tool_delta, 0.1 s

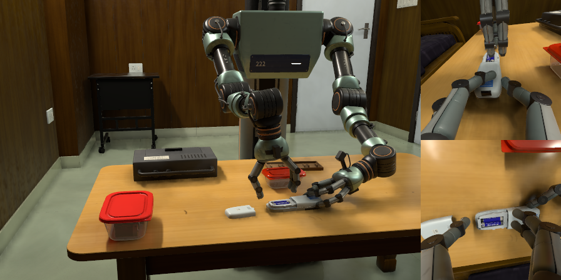R 174 371 939, 16 99 4, 96 -16 22, 73, tips 0 -46 145, 12 45 147, -12 44 147. L 276 398 949, -89 34 -29, -25 16 96, 25, tips 0 26 144, 12 1 144, -12 -34 146. Base. Camera 420, 0 24 97, 100 0 0

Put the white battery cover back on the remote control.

R498491499502499514494t500505500i500495500m500495500 L499500500500499500485t500475489i500496503m500533489 B500500500
